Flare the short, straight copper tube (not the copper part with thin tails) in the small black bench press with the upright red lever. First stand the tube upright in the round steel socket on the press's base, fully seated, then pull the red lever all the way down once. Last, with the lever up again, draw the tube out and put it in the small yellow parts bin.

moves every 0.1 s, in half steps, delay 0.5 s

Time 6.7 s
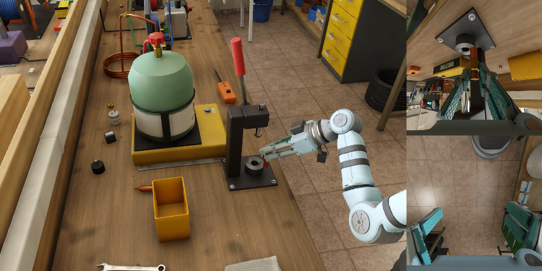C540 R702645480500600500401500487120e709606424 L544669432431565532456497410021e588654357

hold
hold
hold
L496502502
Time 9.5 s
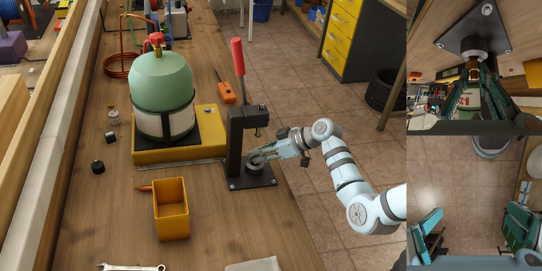C540 R702645480500600500401500487120e709606424 L538680440432564535452497412021e587652361

hold
hold
hold
hold
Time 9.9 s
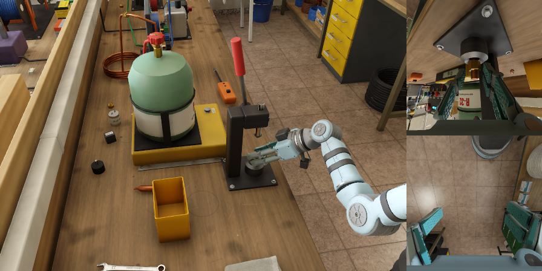C540 R702645480500600500401500487120e709606424 L538681440432564535452497413037e587652361

L520486490
L542470479
L554456472502498504500
L555444471504498508500
L547420475510498514500
L532400479513498519503
L514390483512498521500
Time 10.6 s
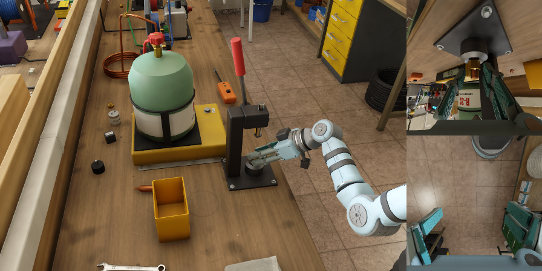C540 R702645481500600500401500487120e709606424 L539680439432564535452497413037e588653360

L501384488513498519506
L486382495514498518500
L476382500516500516504
L467384506516502516500
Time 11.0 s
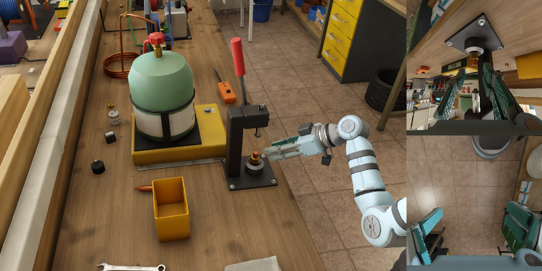C540 R702644480500600499401500487120e709606424 L550667433429559538452498412037e596656356

L461386509515502513503
L457388516515502513500
L452390519515502513503
L451394524517502514500
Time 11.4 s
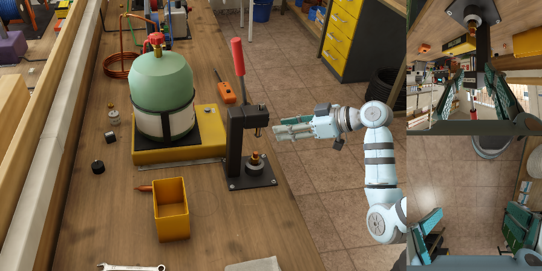C540 R702645480500600500401500487120e709606424 L552644431422546542452500412044e598656359

L449398527517502514500
L444412534517502517500
L439434537516502516500
L438464539
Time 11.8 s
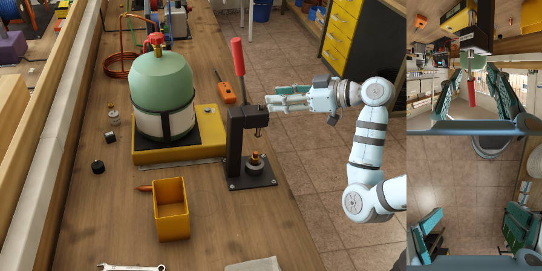C540 R702644480500600500401500487120e709606424 L544620433419534548450505413051e584648368

L442494537
L451508531503500502500
L464506523
L482504512
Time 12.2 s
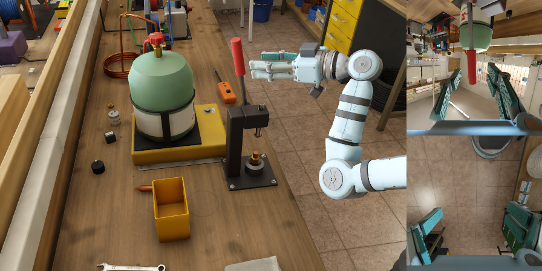C540 R702645480500600500401500487120e709606424 L533600439417520552449510415054e572637374

L495502504
L500502500500502500500
L501500498500502500460
L501500498500500500460
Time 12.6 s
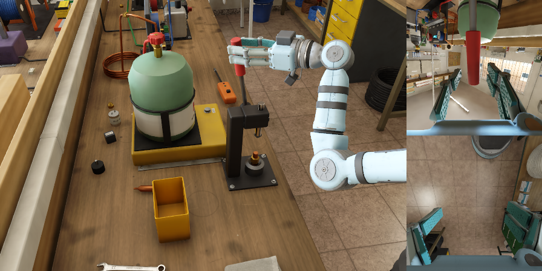C540 R702645480500600500401500487120e709606424 L520596447416515552449512415054e567631375

L500500500500500500460
L500500500500500500460
hold
L500500500
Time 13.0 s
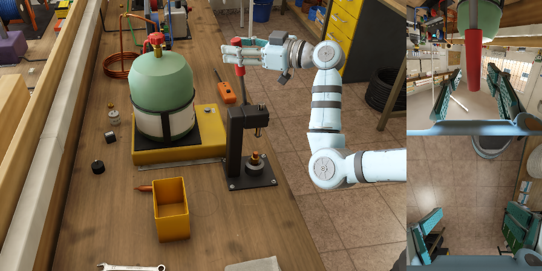C540 R702645480500600500401500487120e709606424 L518597448416514553448512415054e566631375

hold
hold
hold
L514498500499500509500
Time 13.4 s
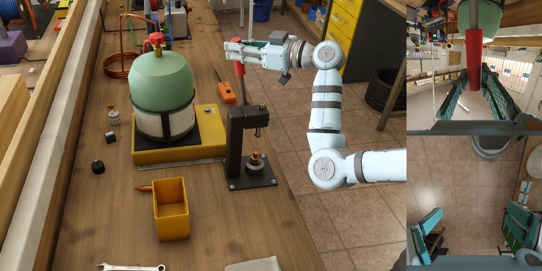C540 R702645481500600500401500487120e709606424 L518597448416514553448512415024e566631374

L530496502496500519500
L548494505495500528500
L560496509494500535500
L567500509493500537500
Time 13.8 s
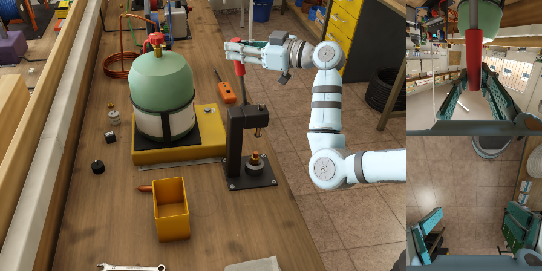C540 R702644480500600500401500487120e709606424 L518597448416514553448512415024e566631375

L569504510492500539500
L567510509492502536500
L569514510490502537500
L567520509490502537500
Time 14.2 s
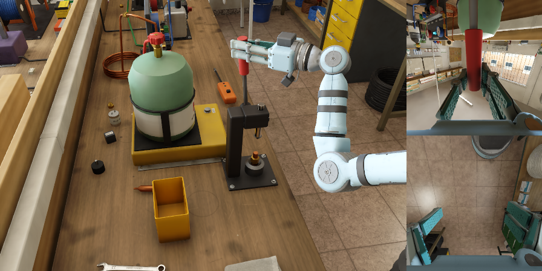C540 R701645481500600500401500487120e709606424 L523596449415505553447505415024e572635376

L565524509489500536500
L562528510489500536500
L562534510489500536500
L559538510489500536500
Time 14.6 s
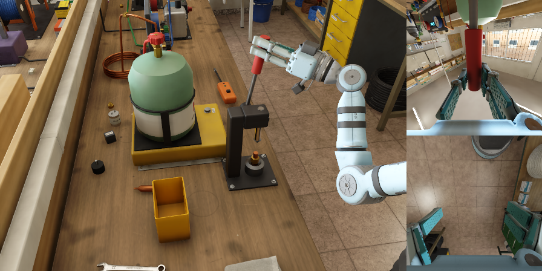C540 R702645480500600500401500487120e709606424 L536596451417482552449488415024e586645375

L556542511486500537500
L553546508486500537500
L547550509486500534500
L540546509486498530500
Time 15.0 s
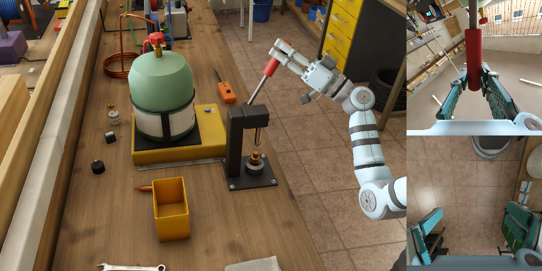C540 R702645481500600499401500487120e709606424 L549601453424461553456471415025e599652370

L531542508487498525500
L524534507489498519500
L518530506488498516500
L515526506491498513500
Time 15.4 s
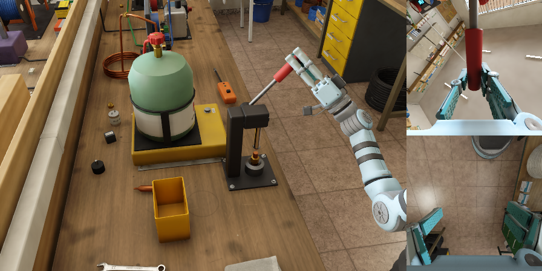C540 R701645481500600499401500487120e709606424 L561608454438443554466458416025e605655365

L512522504492498511500
L509516504
hold
hold
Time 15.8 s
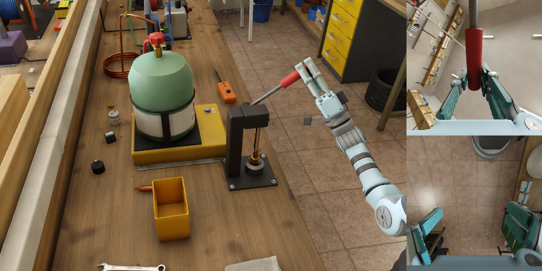C540 R702644480500600500401500487120e709606424 L567616455450434556475449418025e605656363

hold
hold
L509516504495496507500
hold
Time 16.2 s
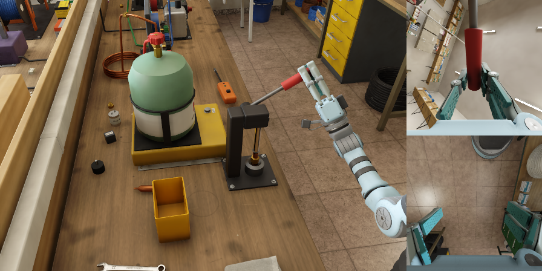C540 R701644480500600500401500487120e709606424 L569618455454432558478446419025e605656363

hold
hold
L511520505494496508500
L512524504495496511500
L514524505
hold
L514524505493496507500
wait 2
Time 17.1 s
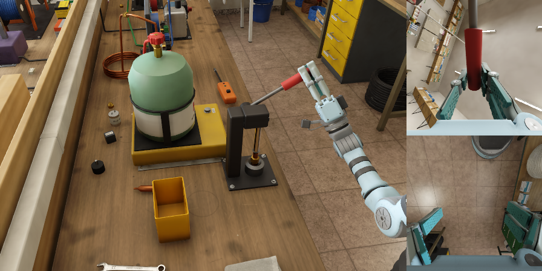C540 R701644480500600500401500487120e709606424 L569618455455432558478446419025e605656363

L505510503494496498500
L494496501497496488500
L480478500497496476500
L468460499502496467500
R496500502 L458456497504498464500
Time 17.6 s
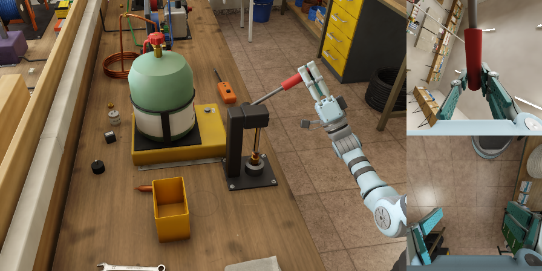C540 R701644480500600500401500487120e709606424 L569618455456431558479446419025e604656363

L454456496506498465500
L450458494507496466500
L446460493510496465500
L441464492512496467500
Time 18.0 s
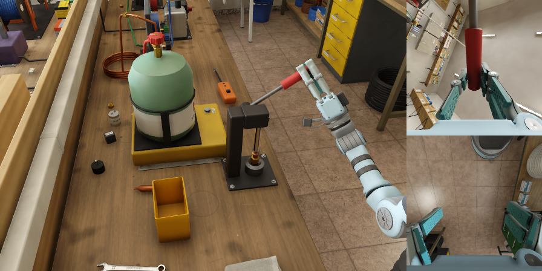C540 R702644480500600500401500487120e710606424 L567615455449437558474448419025e605656362

L440468491510494465500
L437472492508496464500
L435478491508496464500
L434482489507496466500
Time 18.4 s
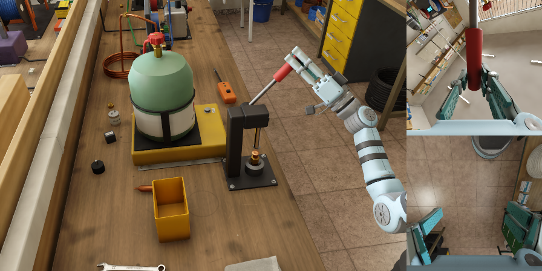C540 R702644480500600500401500487120e709606424 L558606454432454557459459419025e603655366

L435488491507494466500
L433494491506494465500
L433498491506496465500
L437502492506496467500
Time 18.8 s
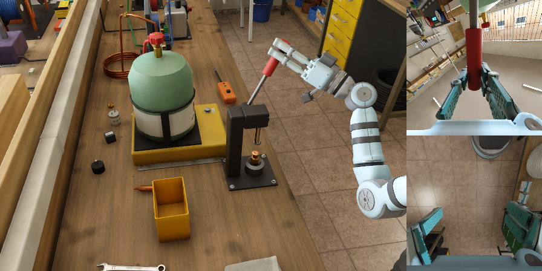C540 R702644480500600500401500487120e709606424 L545599452422473556450475417025e594650372

L446506493505496472500
L459506495502496480500
L474506496502496487526
L487504498
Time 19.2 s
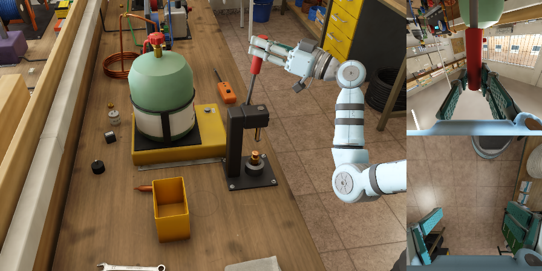C540 R702644480500600500401500487120e709606424 L532595450416494555446494416024e580641376

L497502500500496500500
hold
L503502500499498502500
hold
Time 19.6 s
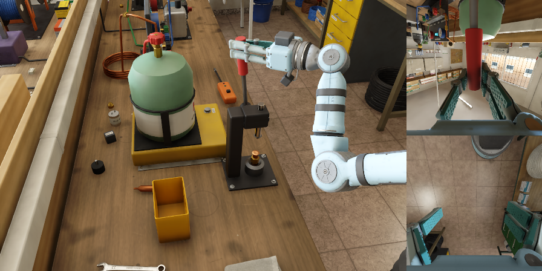C540 R702644480500600500401500487120e709606424 L520596449417511555446510416024e567632375

hold
hold
hold
hold
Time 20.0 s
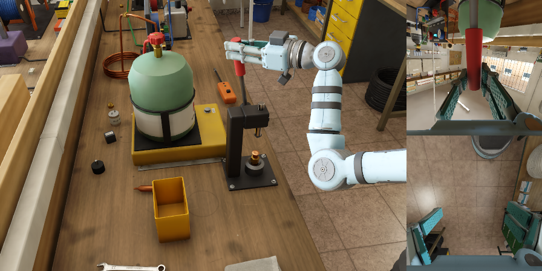C540 R702644480500600500401500487120e709606424 L518596448417513554447512416026e566631374

hold
L521496488
L543494474
L560502464495498497500
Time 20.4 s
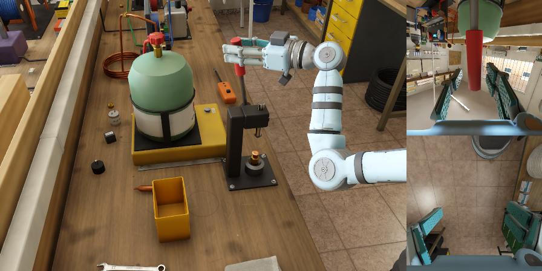C540 R702644480500600500401500487120e709606424 L518597448416513553448511415051e566631374

L568518460491496491500
L567548462489496487500
L562574468487496483497
L553590474486496482500
L547596475486496482494
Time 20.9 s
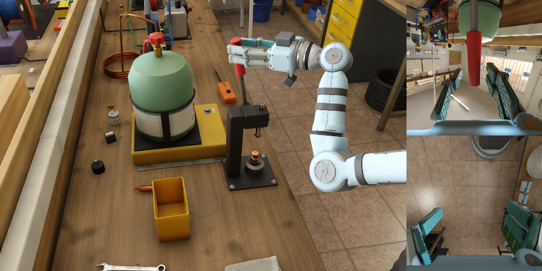C540 R702644480500600499401500487120e709606424 L523596446416513553448511416051e567633374

L545598475486496482500
L542600476487498483500
L540604479487498483500
L534606483486498482495
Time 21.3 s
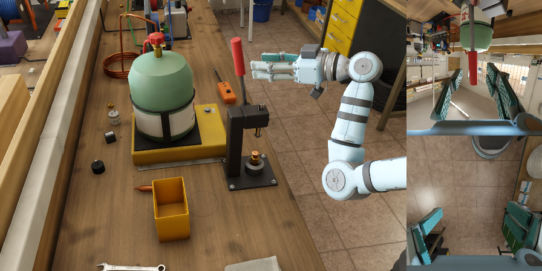C540 R702644480500600500401500487120e709606424 L536605438417523551450509414051e576640374

L525606489486498482500
L517608497487500483500
L509610504487500483500
L503606507487500483500
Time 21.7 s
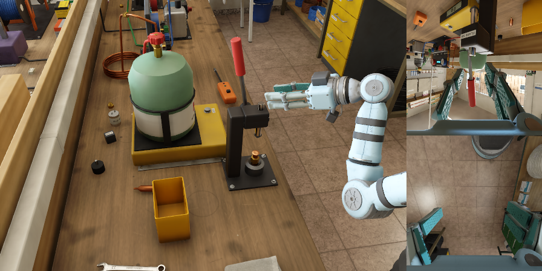C540 R702644480500600499401500487120e709606424 L546625433419537546452506412045e588650368

L495602511487500483500
L487590515489502485497
L478570516492502487500
L472544515496502492500
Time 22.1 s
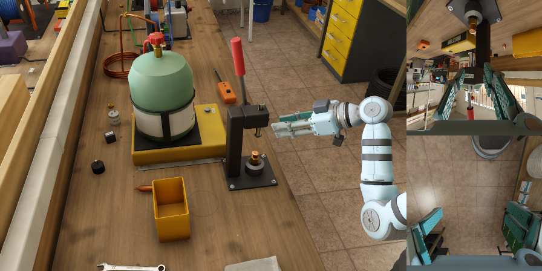C540 R702644480500600500401500487120e709606424 L551647430424550541454503411040e596656359

L480520510499500494500
hold
L500498500
L501498498500502500500
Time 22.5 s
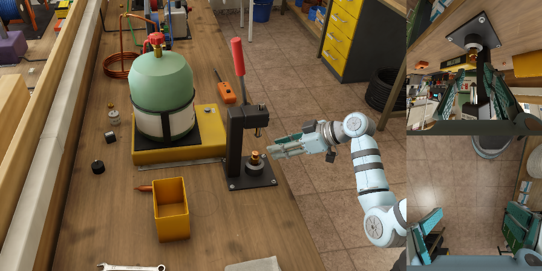C540 R702644480500600500401500487120e709606424 L550669433429561536455500411040e596656356

hold
hold
hold
L487508508
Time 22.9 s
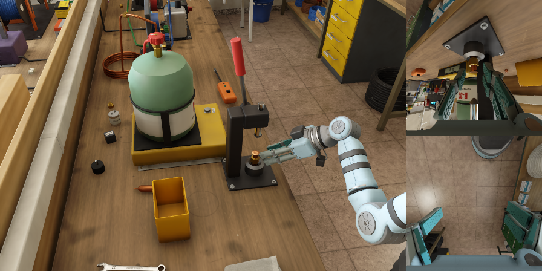C540 R702644480500600500401500487120e709606424 L546675435432564535455500411037e592655358

L473518513
L467522516
L468520517
L472518515
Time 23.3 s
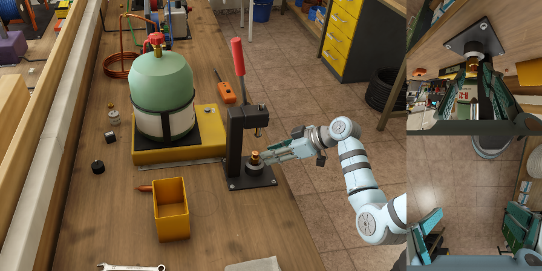C540 R702644480500600500401500487120e709606424 L547675435432564535454500411037e592655357

L480514510
L489506505
hold
hold
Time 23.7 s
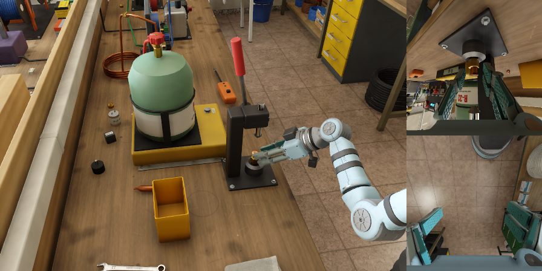C540 R702644480500600500401500487120e709606424 L541678438432564535454500411037e589654359

L501500498500500500463
L500500500
hold
hold
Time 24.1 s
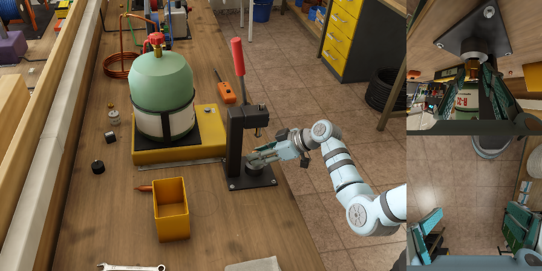C540 R702644480500600500401500487120e709606424 L537681439432564535454500411037e587652361

hold
hold
hold
hold
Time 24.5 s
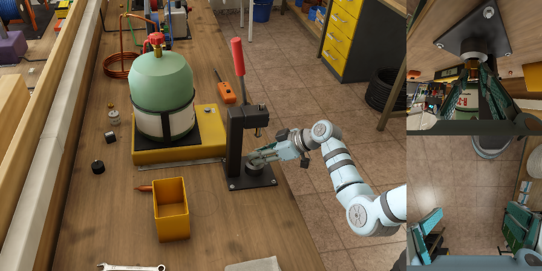C540 R702644480500600500401500487120e709606424 L538681439432564535454500411021e587652360

L500478500
L503458500
L507448497
L512450494
L523460485498498499500
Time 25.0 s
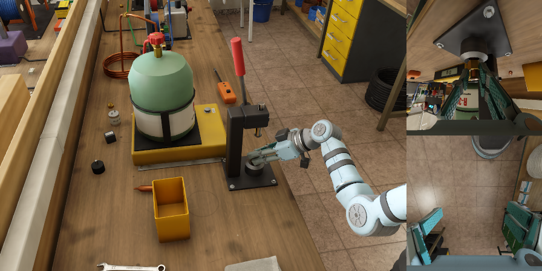C540 R702644480500600500401500487120e709606424 L538681439432564535454500411021e587652360

L531472473498496496500
L525478454495492487500
L503480438491488479500
L465474433490484476500
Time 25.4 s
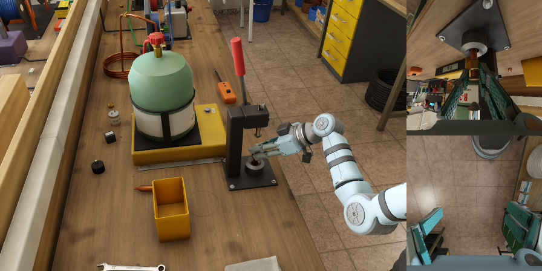C540 R702644480500600499401500487120e709606424 L538674439432565535454500411021e586652361

L429468437489480477500
L410460448489480477500
L404454458492482480500
L403452467494484484500
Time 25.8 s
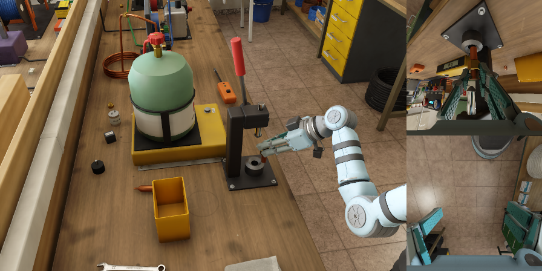C540 R702645480500600499401500487120e709606424 L543668434434568533456501410021e585652359

L403450470498486486500
L405450468499486487500
L406452467501488488500
L405454464503488490500
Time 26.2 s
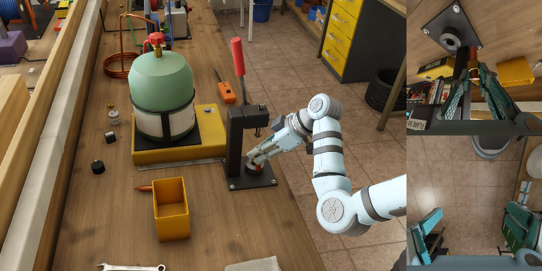C540 R702644480500600500401500487120e709606424 L532661421443580520468501405021e564639354

L405454461503488490500
L407454455504488491500
L413456453506490492500
L418456446507490493500
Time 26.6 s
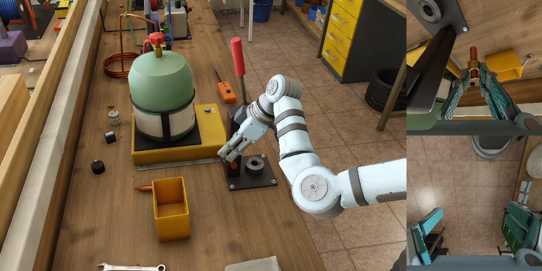C540 R702644480500600500401500487120e709606424 L511652415452587512478501402021e550621352

L426460445509490494500
L442468451508492496500
L458476460506494499500
L478488479502496501500
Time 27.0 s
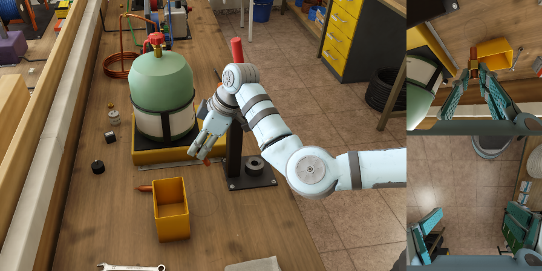C540 R702644480500600500401500487120e709606424 L491643407461591510487505401021e545609353

L492496494
hold
L502498501
hold
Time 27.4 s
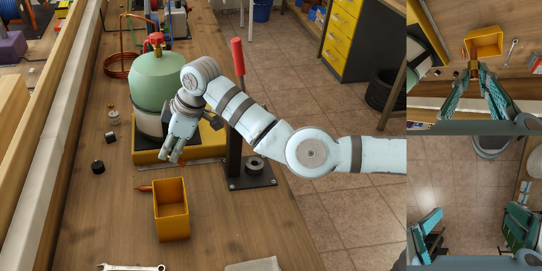C540 R702644480500600500401500487120e709606424 L476635396467593515494513401021e543599356

hold
hold
hold
R500504500 L500504500
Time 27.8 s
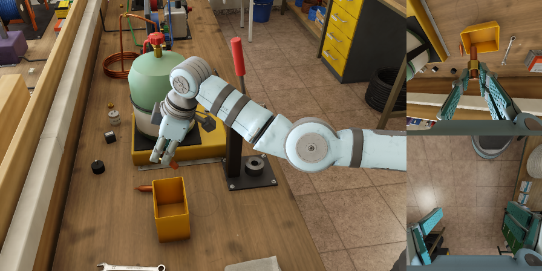C540 R702644480500600500401500487120e709606424 L473633393467593515496514401021e543597357

R500516500e500516500 L502516501e500516500
R500532500e500532500 L502530501e500534500
R501548498e500548500 L501546498e500550497
R502552501e500552500 L500552500e499552494
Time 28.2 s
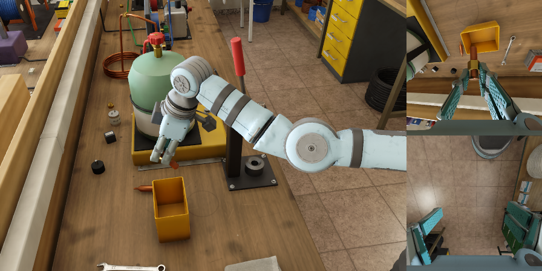C540 R702644480500600500401500487120e709606424 L473633393467593515496514401021e543597357

R502552501e501550498 L500552500e500550497
R500548500e500546500 L502546501e501546498
R501540498e500542500 L501538498e500542500
R501536498e500540500 L501534498e500540500
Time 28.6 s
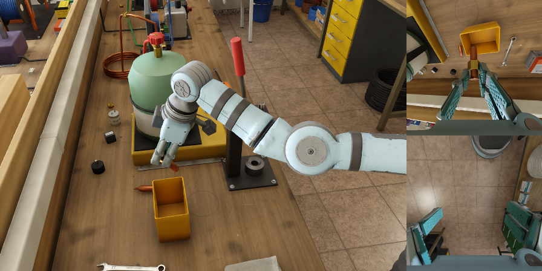C540 R702648480500600500401500487120e709609424 L473637393467593515496514401021e543600357

R501526498e500532503 L501524498e500534503
hold
hold
hold
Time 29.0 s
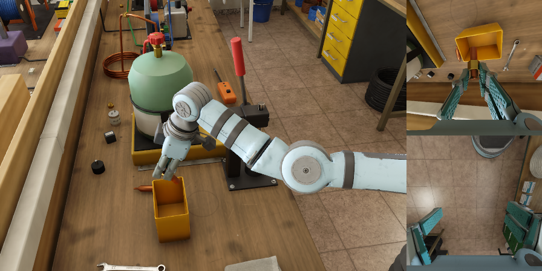C540 R702659481500600500401500487120e709619424 L473648393466593515496514401021e543611356

hold
hold
L502518501
L503534502
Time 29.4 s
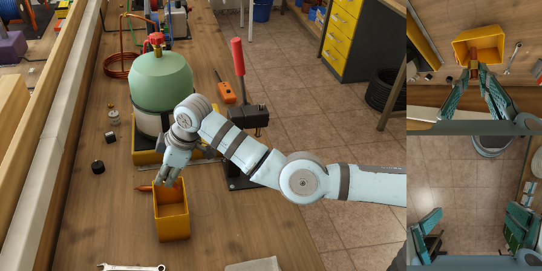C540 R702665480500600499401500487120e709626424 L473653393466593515496514401021e543617357

L503544502
L502548501
L501562498
L501572498
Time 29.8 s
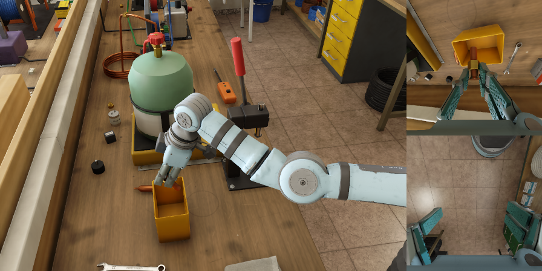C540 R702664480500600499401500487120e709626424 L473653393466593515496514401021e543617357

L501576498
L500574500
L500560500
L500540500
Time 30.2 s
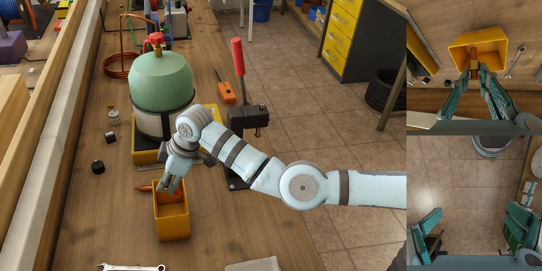C540 R702665480500600500401500487120e709626424 L473662394466593514496514401021e543621355

L502522501
L503510500499500502510
hold
L500502500500500500500
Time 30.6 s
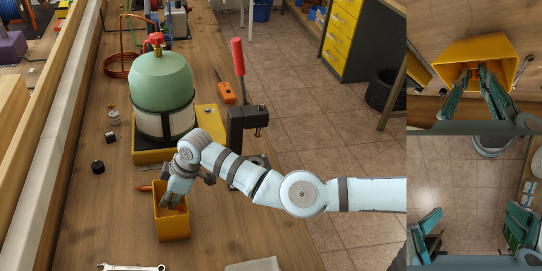C540 R702665480500600500401500487120e709626424 L473678394467593515496514401021e544626354

hold
L500500500
hold
hold
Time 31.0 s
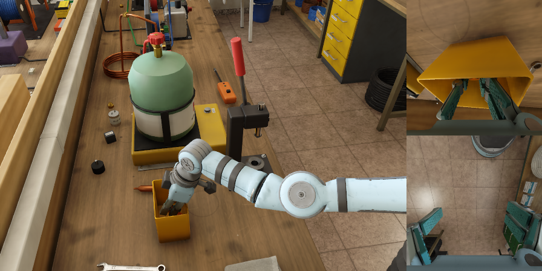C540 R702665480500600500401500487120e709626424 L473684394466593515496514401021e545628355

hold
hold
L500476500
L500448500
